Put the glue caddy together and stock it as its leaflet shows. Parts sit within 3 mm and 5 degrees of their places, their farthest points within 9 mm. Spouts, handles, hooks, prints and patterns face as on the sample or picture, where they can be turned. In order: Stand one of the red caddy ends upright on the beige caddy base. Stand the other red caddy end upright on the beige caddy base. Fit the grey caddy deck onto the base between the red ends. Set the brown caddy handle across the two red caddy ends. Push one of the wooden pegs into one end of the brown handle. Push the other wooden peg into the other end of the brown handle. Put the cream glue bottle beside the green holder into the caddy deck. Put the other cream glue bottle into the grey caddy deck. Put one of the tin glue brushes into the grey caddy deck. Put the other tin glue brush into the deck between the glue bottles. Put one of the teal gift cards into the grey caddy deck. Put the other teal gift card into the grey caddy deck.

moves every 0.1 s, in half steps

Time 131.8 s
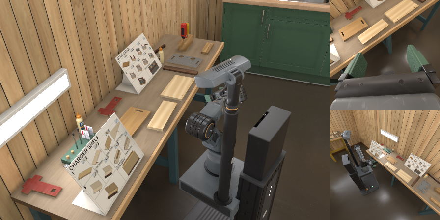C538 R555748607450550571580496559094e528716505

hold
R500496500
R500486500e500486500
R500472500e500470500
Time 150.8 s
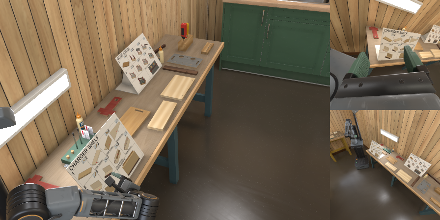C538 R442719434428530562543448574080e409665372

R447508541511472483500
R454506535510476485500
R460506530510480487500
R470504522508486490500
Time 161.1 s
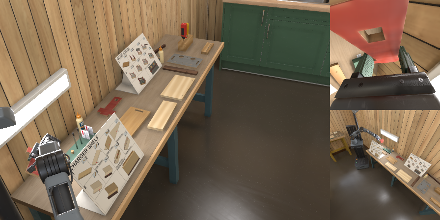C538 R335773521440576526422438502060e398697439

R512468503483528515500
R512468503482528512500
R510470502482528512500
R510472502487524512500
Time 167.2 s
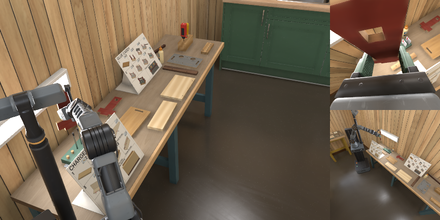C538 R378720547443552564575499567060e441672440

B553501517
B556501518
R502500501 B558501519
B560501519
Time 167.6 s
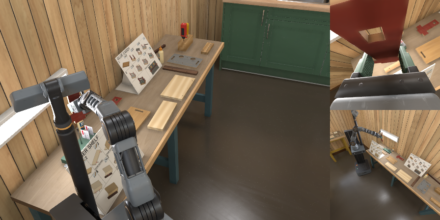C538 R387720560440552561571499571060e455672456

R498500499 B563501520
B565501521
B567501522
B569502523
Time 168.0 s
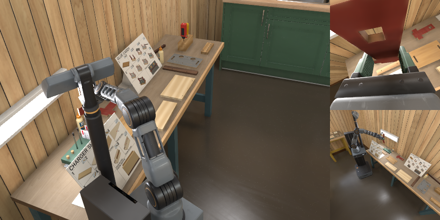C538 R395720573437552557567499574060e471672475

B570502524
B572502523
B573502522
B575502524
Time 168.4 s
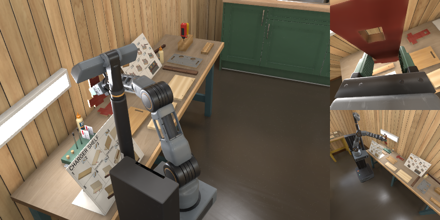C538 R405720593432552552561499579060e486672498

B576502524
B577502524
B577502524
B578502524
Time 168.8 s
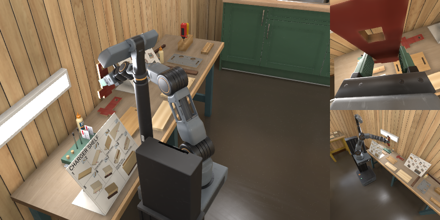C538 R414720613429552547555499584060e502672524

B579502525
B579502526
B579502526
B579502525
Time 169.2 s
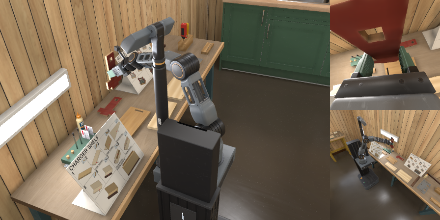C538 R420720631426552542549499587060e515672552

B579502525
B579502525
B578502525
B578502525
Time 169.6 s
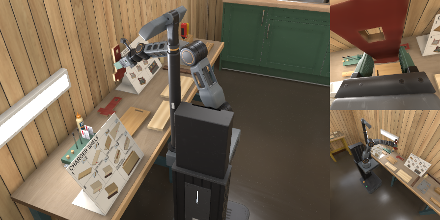C538 R426720655423552536542499591060e527672580

B577502525
B576502525
B575502524
B574502523
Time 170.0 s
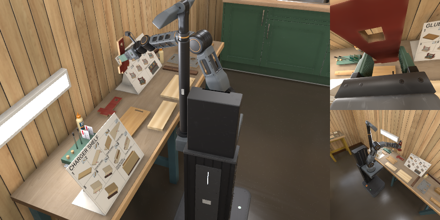C538 R430720675420552530535499594060e536672609

B573502523
B571502522
B569502522
B567501521
